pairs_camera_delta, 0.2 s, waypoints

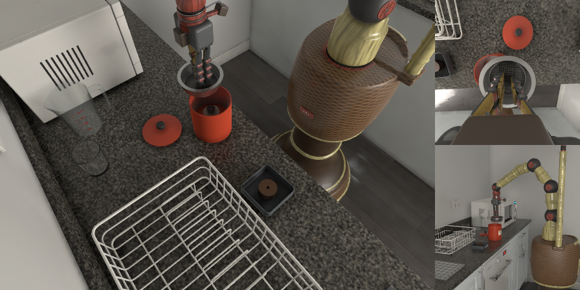R -48 -193 793, 5 53 85, -61 -66 45, 16. Base. Camera 1666, -4 -54 -84

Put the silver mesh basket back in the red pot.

position x=+18 y=+29 z=-6 rotation rx=-0.5 ry=+0.2 rz=-0.1 grip=-5 | base forward=+0 left=+0 turn_left=+0.0
